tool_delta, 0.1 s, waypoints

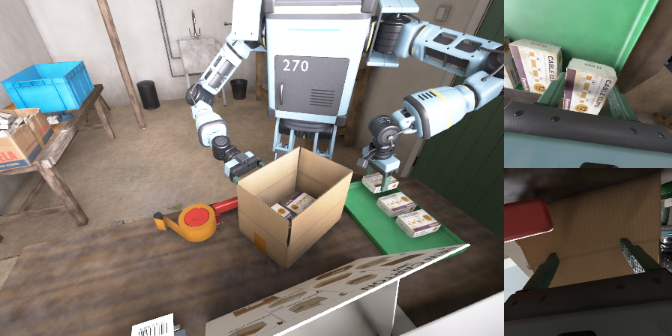R 18 494 591, 67 21 -72, 73 -1 68, 100. L 420 529 629, 20 98 5, -29 1 96, 65. Base. Camera 586, -1 59 81, 100 2 0

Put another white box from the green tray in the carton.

R500501500 L511496447500500500490 B500500500
